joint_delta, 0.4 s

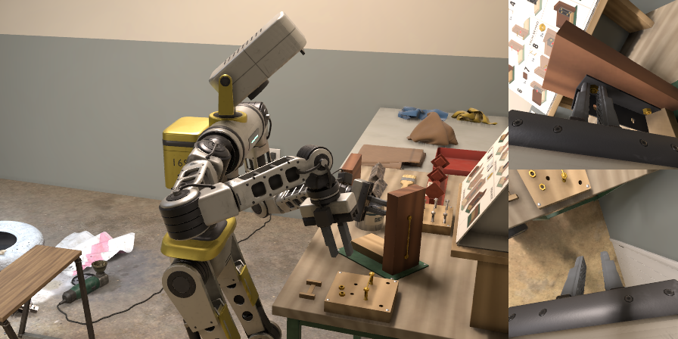R joints 69 85 -53 123 87 -91 141, 385 -360 1053, 30 -1 -95, 93 -23 30, 24. L joints 4 10 -33 123 -21 -42 -45, 487 42 986, 95 -30 -12, -20 -23 -95, 12. Torso joints 426. Base. Camera 477 -1584 1667, -21 92 -33, 97 22 0

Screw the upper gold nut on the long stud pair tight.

R500500500500500501500500 L493504490487443534484495 B500500500
